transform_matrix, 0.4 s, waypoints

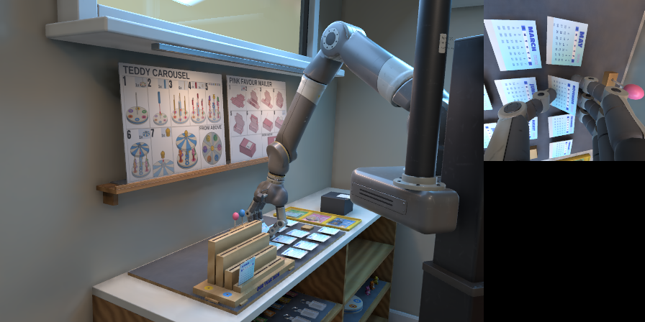R 608 202 42, 16 13 -98, 76 62 20, 24, tips 0 -27 176, 30 20 178, 0 20 178, -30 20 178. Base. Camera -671 697 478, 94 -30 -14, -30 -95 3
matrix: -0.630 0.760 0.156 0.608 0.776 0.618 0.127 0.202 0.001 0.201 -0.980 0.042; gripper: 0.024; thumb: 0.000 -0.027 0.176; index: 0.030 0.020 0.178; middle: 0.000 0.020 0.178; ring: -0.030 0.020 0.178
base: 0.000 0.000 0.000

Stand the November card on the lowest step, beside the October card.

matrix: -0.630 0.766 0.130 0.598 0.777 0.620 0.111 0.195 0.004 0.171 -0.985 0.056; gripper: 0.013; thumb: 0.000 -0.020 0.174; index: 0.030 0.014 0.177; middle: 0.000 0.013 0.177; ring: -0.030 0.015 0.177
